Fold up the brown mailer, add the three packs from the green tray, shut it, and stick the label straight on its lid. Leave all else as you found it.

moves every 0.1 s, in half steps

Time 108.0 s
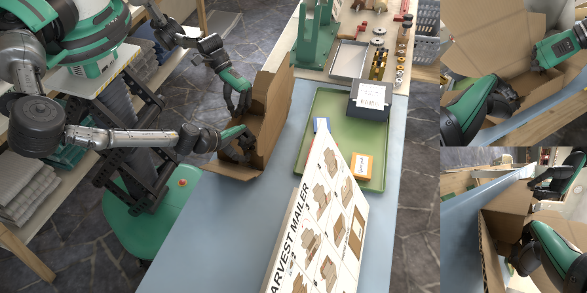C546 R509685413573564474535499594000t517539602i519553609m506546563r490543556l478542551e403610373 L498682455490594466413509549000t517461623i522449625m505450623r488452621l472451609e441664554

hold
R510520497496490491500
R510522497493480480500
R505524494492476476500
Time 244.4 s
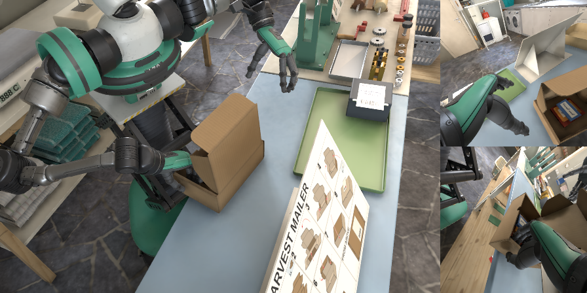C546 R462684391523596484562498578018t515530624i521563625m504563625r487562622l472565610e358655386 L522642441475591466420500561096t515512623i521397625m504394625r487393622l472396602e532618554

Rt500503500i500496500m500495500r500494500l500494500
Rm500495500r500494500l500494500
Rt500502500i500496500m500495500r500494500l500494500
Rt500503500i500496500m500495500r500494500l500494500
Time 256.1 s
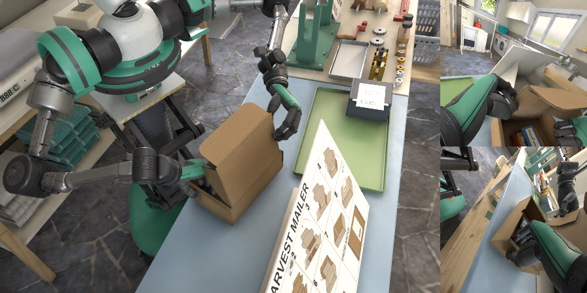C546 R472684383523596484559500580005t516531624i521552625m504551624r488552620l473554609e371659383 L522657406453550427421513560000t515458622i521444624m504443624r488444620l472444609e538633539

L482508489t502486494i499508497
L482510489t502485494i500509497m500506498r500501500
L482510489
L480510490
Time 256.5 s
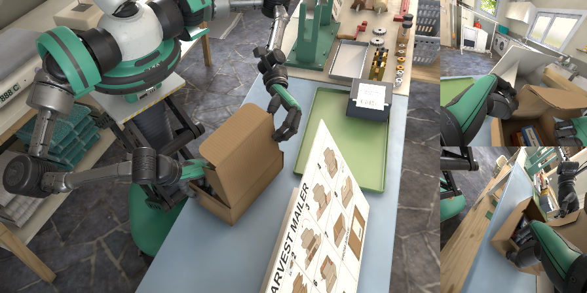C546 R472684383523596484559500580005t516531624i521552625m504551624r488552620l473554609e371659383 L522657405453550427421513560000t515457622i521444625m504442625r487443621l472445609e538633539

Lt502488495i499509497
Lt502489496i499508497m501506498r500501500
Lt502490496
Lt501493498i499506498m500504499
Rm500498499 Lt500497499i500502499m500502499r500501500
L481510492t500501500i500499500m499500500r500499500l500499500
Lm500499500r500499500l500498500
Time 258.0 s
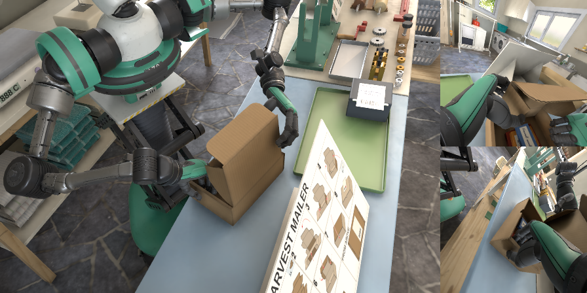C546 R473684383523596484559499581005t516534624i521554625m504553624r488553620l473553609e372659383 L519658404451549428422512561062t516495623i521417625m504418624r487418621l472418610e538634537

Lt500502500m500499501r500498500
L501500502t499491502i500501500
L502500503t499487502
L502500506t499490501
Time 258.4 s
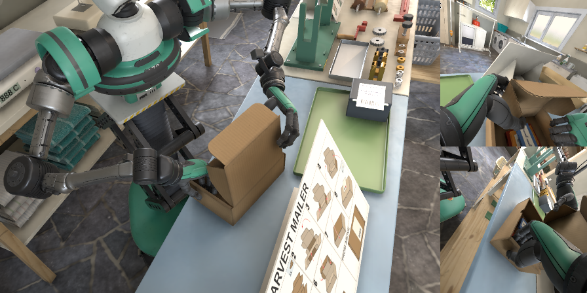C546 R473684383523596485559499581005t516534624i521554625m503553624r488553620l473553609e372659383 L519658405451549428422512561063t516494624i521417625m504417625r487416621l472414609e538634538

L500502507t499492500
L500502507
L502500509
L503500510
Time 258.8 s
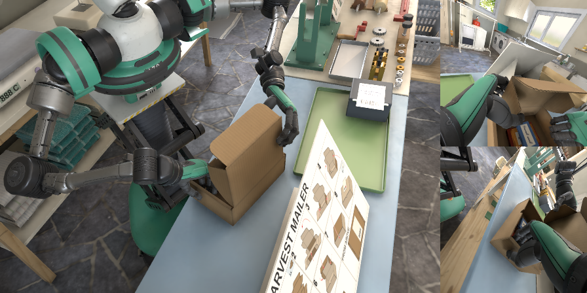C546 R473684383523596485559499581005t516534624i521554625m503553624r488553620l473553609e372659383 L519658406451550428422512561056t515488624i521417625m504417625r487416621l472414609e537634540

L504502512
L504502512t499500500
L504500515t500501501
L508500517503500498500
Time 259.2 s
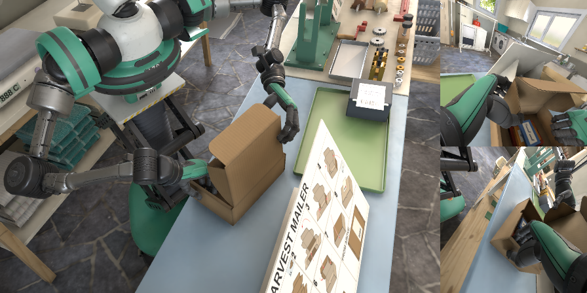C546 R473684383523596485559499581005t516534624i521554625m503553624r488553620l473553609e372659383 L520658409451550428422512561056t515488624i521417625m504416626r487416621l472414609e537633543

L512500519506500495500t500501500
L514498519511498492500
L517496520514498489500
L527494525518498487500t500501500
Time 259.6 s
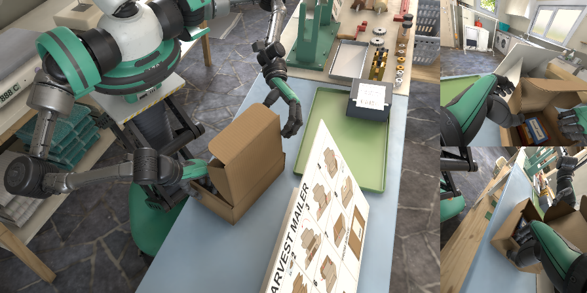C546 R473684383523596485559499581005t516534624i521554625m503553624r488553621l473553609e372659383 L523658414455558432422512561057t515489624i521417625m504417625r487416621l472414609e536630546

L536490531521498484500
L548480537524496479500
L553472537524496479500
L535480523518498487500
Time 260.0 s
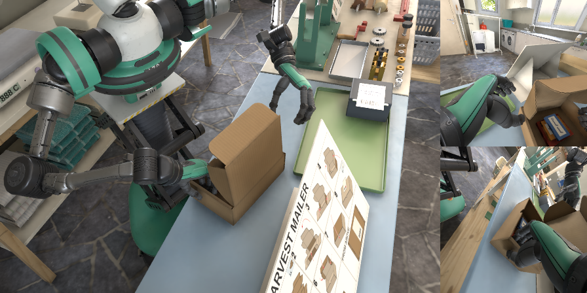C546 R473684383523596485559499581005t516534624i521554625m503553624r488553620l473553609e372659383 L532655421465572440422512561058t515490624i521417625m504417625r487416621l472414609e534625550

hold
hold
L500500500
hold
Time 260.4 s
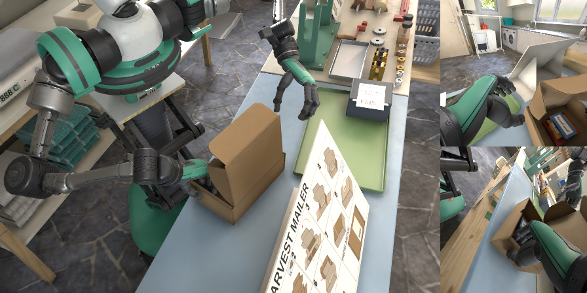C546 R473684383523596485559499581005t516534624i521554625m503553624r488553620l473553609e372659383 L535654423468576444422512561058t515490624i521417625m504417625r487416621l472414609e534624551

Rt500524490i499487495m501492496r500497499l500499500
R500506500t501531486i498484493m501490495
Rr500496498
Rt501532485i499482492m501489495l500499500
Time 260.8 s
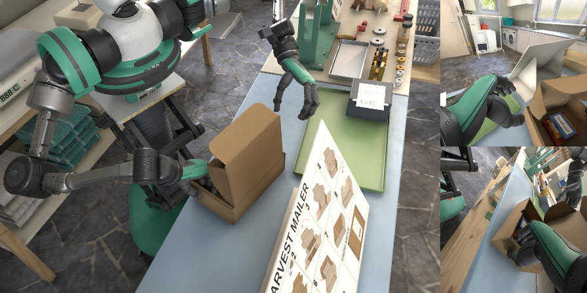C546 R473684383523596485559499581004t515535624i519554625m503553624r488552620l473553609e372659383 L535654423468576444422512561058t515490624i521417625m504417625r487416621l472414609e534624551

hold
Ri503481492
hold
L497506492498502501500
L489518478494506505500e506498488
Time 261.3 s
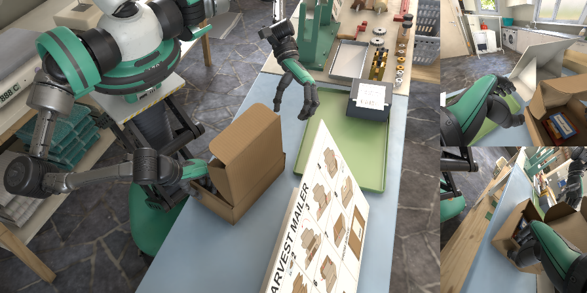C546 R473684383523596485559499581004t514535624i517553625m502553625r487552620l473552609e372659383 L534654423467576444422512562058t515490624i521417625m504417625r487416621l472414609e534624550

L483530465492508509500
L483534460489508508500
L481532464489506508500
L479516476490504510500
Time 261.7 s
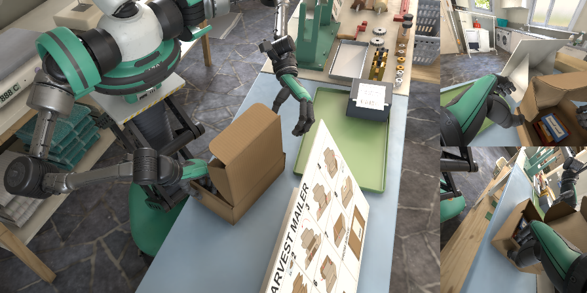C546 R473684383523596485559499581003t514535624i517553625m502553625r487552620l473552609e372659383 L531660415460570441425512565058t515490624i521417625m504417625r487416621l472414609e537626544

L480502483490502510500
L482496483490502510500
L484496482490502510500
L488494481489500508500
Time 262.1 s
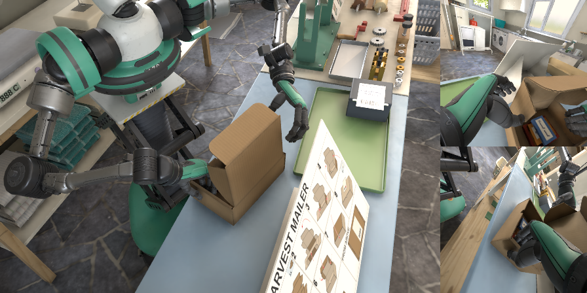C546 R473684383523596485559499581004t514535624i517553625m502553625r487552620l473552609e372659383 L526660411454562437426511566058t514490624i521417625m504417625r487416621l472414609e537628542

L488494481489500508500
L492492479490502510500
L494494482492502509500
L497496490t501499500
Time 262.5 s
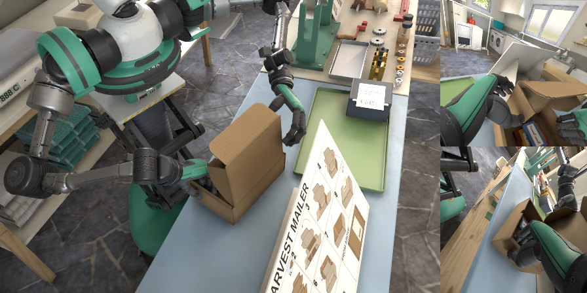C546 R473684383523596485559499581004t514535624i517553625m502553625r487552620l473552609e372659383 L524659407449554433425512566058t514490624i521417625m504417625r487416621l472414609e538631539

hold
hold
Lt502499500
L499500496498500501500t501500500i500505500m500505500r500505500l500505500
L494496489495500504500
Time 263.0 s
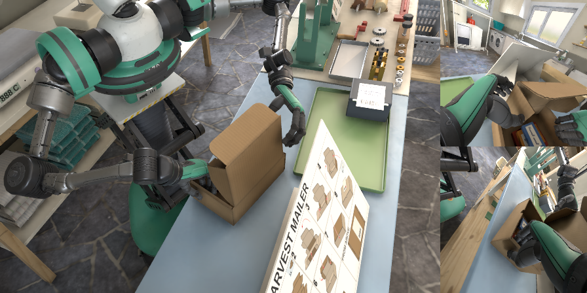C546 R473684383523596485559499581004t514535624i517553625m502553625r487552620l473552609e372659383 L523658406449552432425512565057t515490624i521418625m504418626r487417622l472416609e538631539

L491494484496500505500i500505500m500505500r500505500l500505500
Rt502532485i502481491m503488494r501497499l500499500 L492498486i500505500m500505500r500505500l500505500
L494500489i500505500m500505500r500505500l500505500
L498500494i500505500m500505500r500505500l500505500
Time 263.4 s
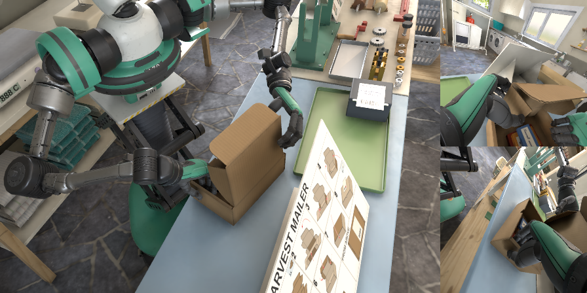C546 R473684383523596485559499581004t515535624i520553625m504552625r488552620l473552609e372659383 L521657403447550431425511565050t515490624i521425625m504425626r487424622l472423609e538633536

Ri499483492m501489494l500499499 L501500494i500505500m500505500r500505500l500505500
R500506500 L501500494i500504500m500505500r500505500l500505500
Ri497485493 Li500504500m500505500r500505500l500505500
Ri493488495 L500498497i500504500m500505500r500505500l500505500
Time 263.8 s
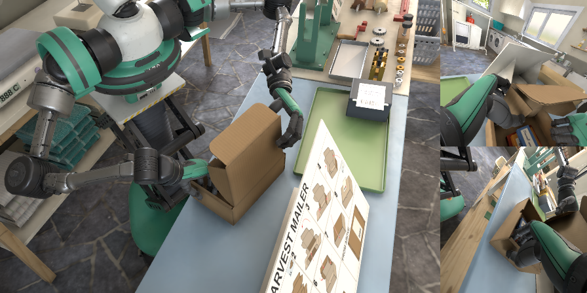C546 R473684383523596485559499580004t516534624i527553625m503551624r488551620l473551608e372659383 L521657402447550431425511565045t515490624i521430625m504431626r487430622l472429609e538633536

L500498497i500504500m500505500r500505500l500505500
Ri496484493 L502500496i500504500m500506500r500505500l500505500
L502500496i500504500m500506500r500505500l501505500
L501500494i500504500m500506500r500505500l501506500
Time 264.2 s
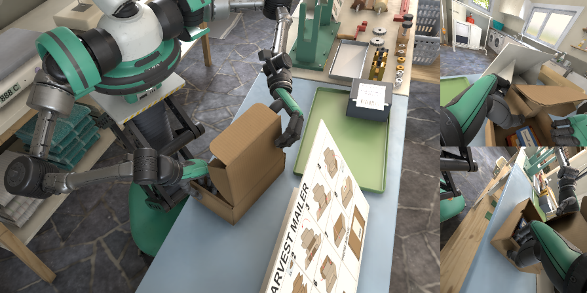C546 R473684383523596485559499581004t515535624i524554626m503552625r488552620l472551608e372659383 L522657402447550431425511565039t515491624i521435625m504438626r487436622l472435609e539633535

Li500505500m500506500r500505500l500505500
L502500496i500505500m500506500r500505500l500505500
Li500505500m500503500r500505500l500505500
Ri496483492l502499500 Li500505500m500500499r500505500l500505500
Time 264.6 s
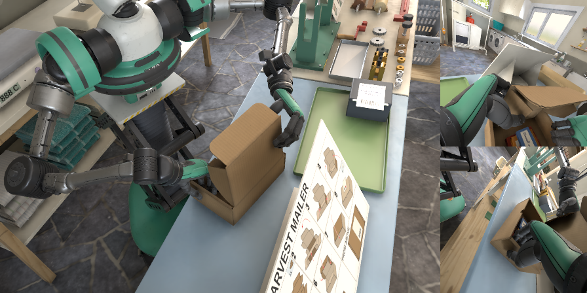C546 R473684383523596485559499581004t515535624i524554626m503552625r488552620l472551608e372659383 L522657401447550431425511565034t515491624i521441625m504443626r487443622l472442609e539633534

Li500505500r500505500l500505500
L497500500i500505500r500501500
L496500501i500506500l500501500
Lt501481499i499505498m500503499r500502499l501501500
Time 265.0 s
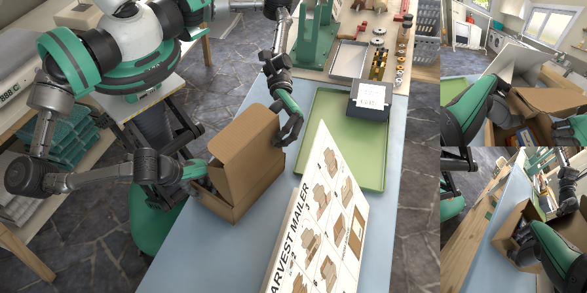C546 R473684383523596485559499581004t515535624i523554625m503552625r488552620l474551609e372659383 L522657401448550431425511565032t515491624i521446626m504443625r487445622l472446610e539633535

L498500501t502467494i499511494m500506497r501504498l501502499
Lt503458489i498516491m500509496r501505498l501503499
L500500500t502471490i499517490
Rt502532486i496482492m502488494 Lt502476491i497522490m500509498r500503499
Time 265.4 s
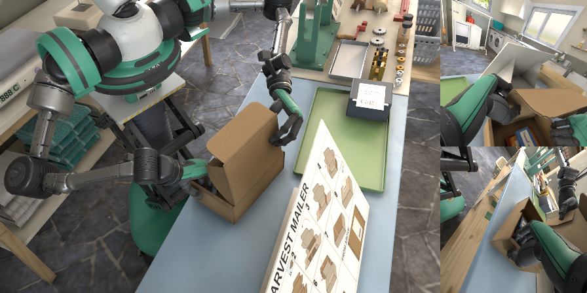C546 R473684383523596485559499581004t515535624i523553625m503552625r488552620l474551609e372659383 L521658401447550431425511565003t516468622i523451623m504449622r488449620l473448609e539633535

Lt502475490i495523489m501509498
L498500501499500498500t501484495i498514494m501505498r500502499
L492504506498498497500t501496499i501502498m500499499r500499500
L490504510498498497500t501499499i501497499m499497499r500498500l500499500
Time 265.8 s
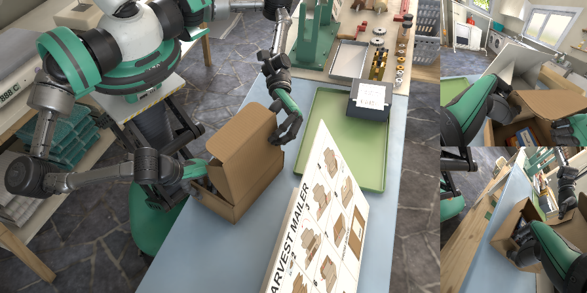C546 R473684383523596485559499581004t515533624i526552625m503551624r488552620l474551609e372659383 L521658402449550430425513565004t516470623i523452624m504451623r488450620l473449609e538634536

Rt502534485i493483491m502490494l500499500 L493504508499498498500t500500499i500496499m500497499r500497501l500498500
Lt500501499m500497499r500497500l500497500
L501502504t500502500i500498500m500497500r500497500l500496500
L502502506t499508501i501489501m500487502r500489500l500492500
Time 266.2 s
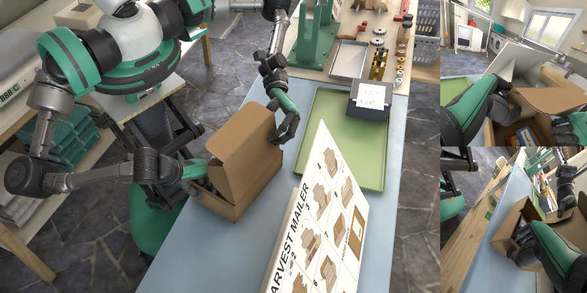C546 R473684383523596484559499581004t515534624i524552625m504552625r488552620l473551609e372659383 L520658404450550429424514564011t517472622i524447624m504446622r488446620l473446609e538635537

L502502509t498515502i500480501m500485502r500483501l499482501
L502500509t498523501i498472500m500482502r500478501l499475501
L502500509t499524499i498478500m500481501r500485501l500481501
Rt504533485i496482491m501490495l501498499 L503500510t500520498i498489500r500487500l501488499
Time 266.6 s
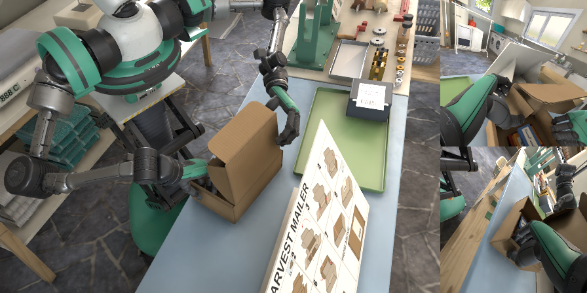C546 R473684383523596484559499581004t515534624i524552625m504552625r488552620l473551609e372659383 L520658406450550429424514564057t515495624i522419625m504425625r488424621l472421610e537635539

L505500514t500505500r500492500l500493499
L508500514t500495501m500497500
Ri499483492 L509500516503500498500t501491501e498482514
L512500516508498494500l500499500
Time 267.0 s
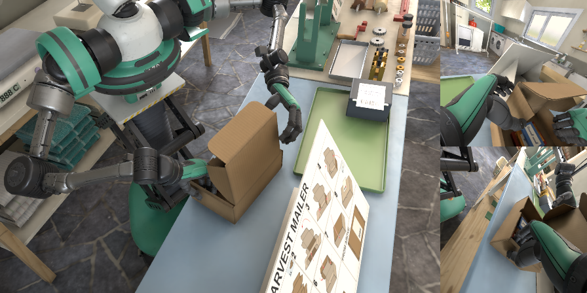C546 R473684383523596484559499581004t515534624i520553625m504552625r488552620l473551609e372659383 L521658409450550430424514564067t515499624i522417625m504417625r488416621l472415609e537633542

L513498518510498490500t500497500
Ri502485493r501496498 L521498522513498488500
L532492526519498486500t500499500
L542488529522496483500t500497500
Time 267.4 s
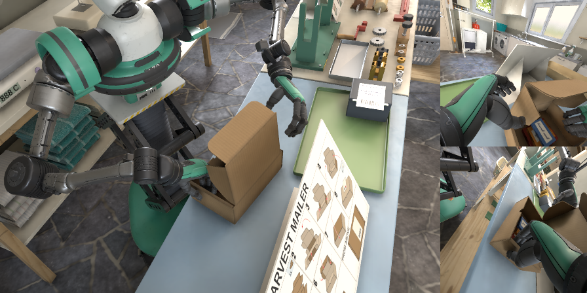C546 R473684383523596484559499581004t515534624i517552625m504552625r488552620l473551609e372659383 L527658414456562435424514564063t515495624i522417625m504417625r488416621l472414609e536628546

L554478535524496479500t500496500
Rr500497498l500498499 L550474533523496480500t500496500
L526484518513498488500
L508496504
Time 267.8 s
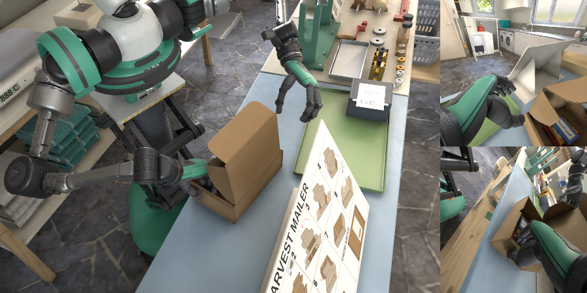C546 R473684383523596484559499581004t515534624i517552625m504552625r488552620l473551609e372659383 L536654421467576444424514564059t515491624i522417625m504417625r488416621l472414609e535624549

hold
hold
R502504499t502521493i502490496m501494497r500499499l500499500 L508456507
R502502499t500504499i501498499m500499499r500499500l500499500 L511416512503500500500
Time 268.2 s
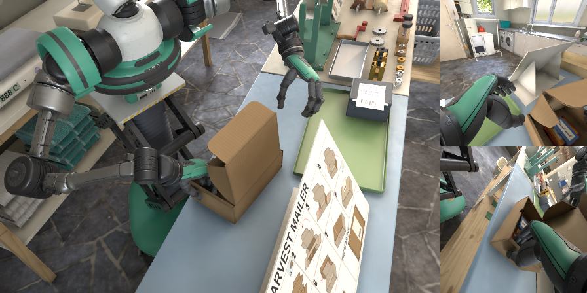C546 R473684383523596485559499581004t515533624i517553625m504552625r488552620l473551609e372659383 L537647422467576444424514564058t515490624i522417625m504417625r488416621l472414609e535623550

R502500499t500499500i500501500m500501500r500501500l500501500 L499412498509500498500e505468484
R502498499t500499500i499501500m500501500r500502500l499502500 L480428477516500495500
R499496498t500499500i499502500m500502500r500503500 L466454458526500491500
R499494498t500498500i499502500m500503500r500503500l500503500 L454480449533500490500
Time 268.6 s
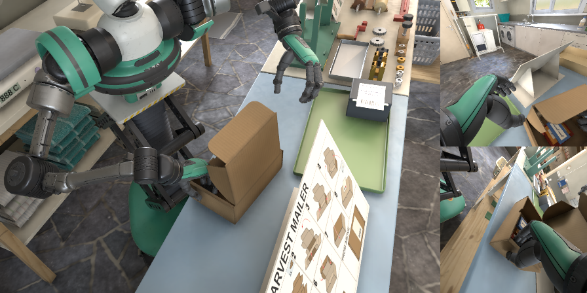C546 R473683383523596485559499581009t515531625i517555625m504555625r488555620l472553609e372659383 L532635417470585456425507565058t515490624i522417625m504417625r488416621l472414609e537616541

R498484501t500494499i500509500m500508500r500508501l500508500 L451490445534498489500
R494472505t500490499i501513500m500511500r500510501l500517500e500498497 L451492445534498489500e500450387
R486460511t500487500i501517500m500515500r500514501l499520500e492490496 L452494446534500489500e487448387
R476452515t500487500i502516500m500516500r500517501l499515501e485482494 L452494446534500489500e477452387
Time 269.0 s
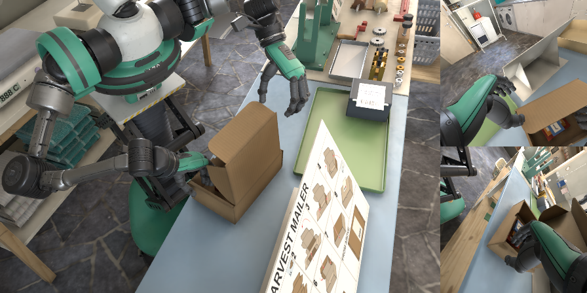C546 R472678384523596485559499581030t515522624i517567625m504566625r488565621l472569609e371657383 L523634407476594477424497565058t515490624i522417625m504417625r488416621l472414609e538606516

R463450501502502503500t500492500i503512500m500513500r500514500l501512500 L451494445534500489500e464454387
R453456481505504506500r500509500l501508500 L451494445534500489500
R447464453506508508500 L451494445533498487500
R448476431508510511500i501501500 L454496449530498490500
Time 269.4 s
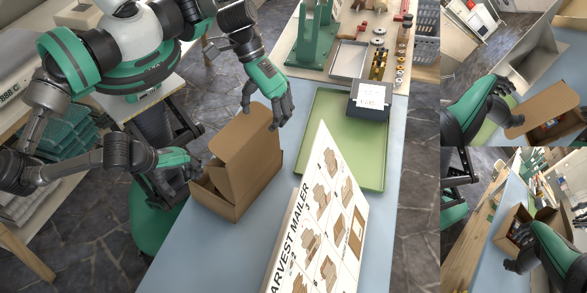C546 R460668378518598487563499578051t515514624i520579625m504579625r488579621l473582609e365652382 L511633395485599506423485562058t515490624i522417625m504417625r488416621l472414609e528597491

R473478418512508516500 L470498470518500494500
R505474414514504519500 L490500490
R537472417516502521500
R552474426513500520500
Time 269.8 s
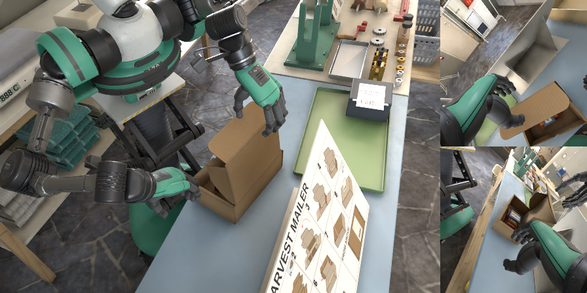C546 R462662360505600499565498576051t515514624i521580625m504579625r488580621l473582609e377648378 L509632393486599511423483561058t515490624i522417625m504417625r488416621l472414609e522596483

R535484456506500515500 L501500502500500500500
R512494486
hold
hold
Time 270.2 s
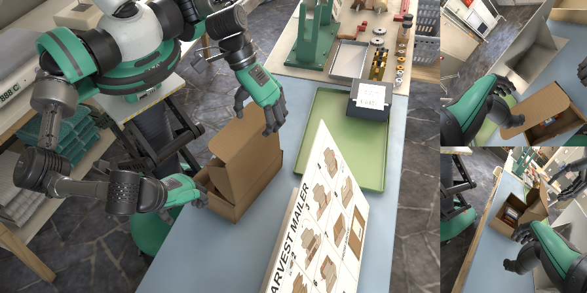C546 R464661357500600501565500576051t515514624i521580625m504579625r488580621l473582609e387645376 L508632393487599511423483561058t515490624i522417625m504417625r488416621l472414609e522596483

hold
hold
R503500500 L503500500
R501500502
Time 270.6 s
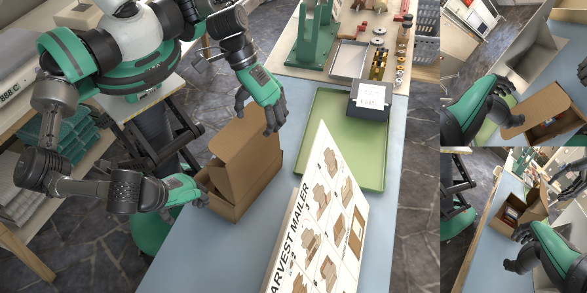C546 R465661357500600500565500576051t515514624i521580625m504579625r488580621l473582609e387645376 L509632393487598511423483561058t515490624i522417625m504417625r488416621l472414609e522596483

R501500502
hold
hold
Rt500498500i500503500m500503500r500503500l500503500 L494518502
Rt500492500i500508500m500509500r500509500l500509499 L485536506
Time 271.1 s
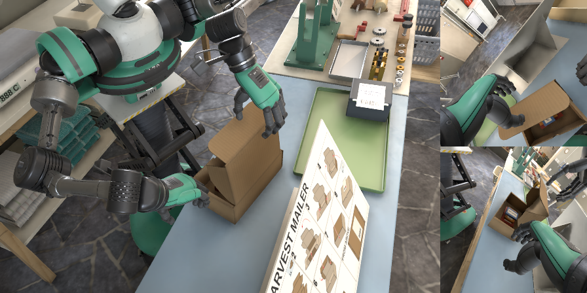C546 R465661357500600500565500576053t515513624i521581625m504581625r488581621l472584609e388645376 L508635393487599511423483561058t515490624i522417625m504417625r488416621l472414609e523596483

Rt500491500i500509500m500510500r500510500 L480536513
L474526519
Rl500502500 L474522522e507498512
L476522521
